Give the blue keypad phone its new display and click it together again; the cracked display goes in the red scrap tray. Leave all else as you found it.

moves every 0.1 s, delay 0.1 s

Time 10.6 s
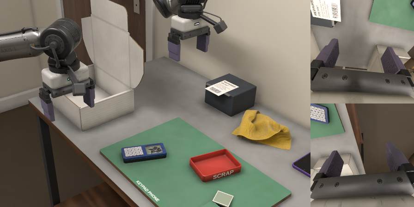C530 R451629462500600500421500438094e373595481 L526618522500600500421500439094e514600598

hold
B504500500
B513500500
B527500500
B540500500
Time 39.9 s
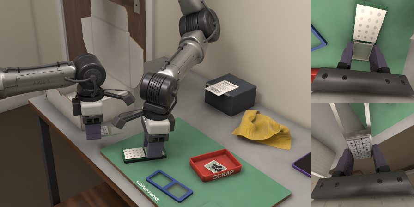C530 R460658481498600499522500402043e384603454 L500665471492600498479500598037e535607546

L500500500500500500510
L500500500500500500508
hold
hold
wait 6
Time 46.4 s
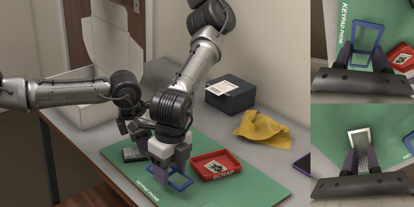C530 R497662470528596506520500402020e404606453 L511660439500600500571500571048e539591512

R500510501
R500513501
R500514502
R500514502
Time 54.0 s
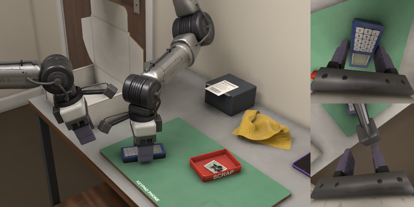C530 R460648463529595506520500402040e368589444 L494666470500600500480500598059e530608542

L506472501
L512461502
L519457504
L521460504
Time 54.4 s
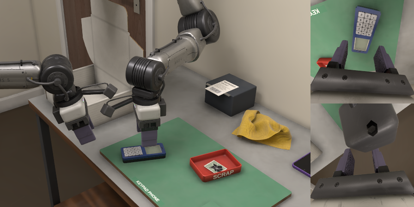C530 R460648462529595506520500402040e368589444 L498652470500600500480500598059e535607543

L517471504
L511482502
L505491501
hold
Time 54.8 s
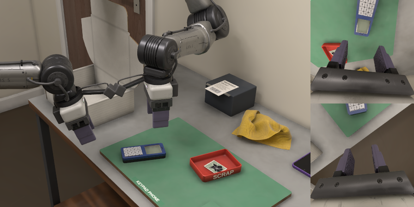C530 R460648463529595506520500402040e368589444 L504641472500600500480500598059e541604544

hold
hold
hold
hold
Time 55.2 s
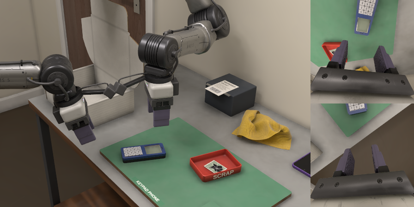C530 R460648463529595506520500402040e368589444 L504640472500600500480500598059e542604544

hold
hold
hold
hold
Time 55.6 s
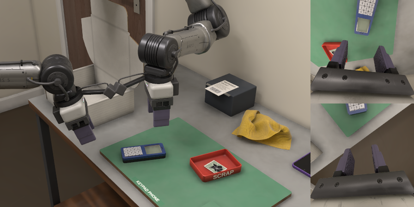C530 R460648462529595506520500402040e368589444 L504641472500600500480500598059e542604543

done
